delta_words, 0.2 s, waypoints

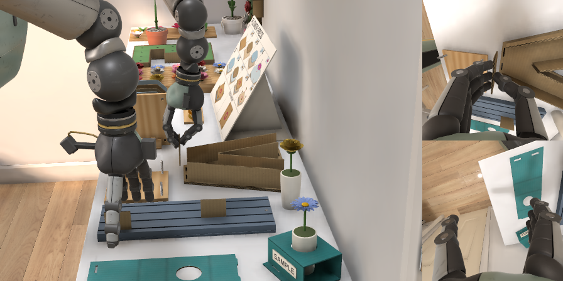R -156 545 1004, 0 100 0, 15 0 99, 126, tips 0 -75 145, 23 74 147, 0 74 147, -23 74 147. L -98 666 1606, -18 98 -1, 98 18 5, 0, tips 0 9 144, 23 -7 146, 0 -6 147, -23 -6 146. Camera 771, -1 39 92, 100 3 0

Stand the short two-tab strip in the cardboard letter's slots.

R right 0 tipaway 0 L down 25 away 1 tipaway 0t500481490i500509495m500512495r500511496
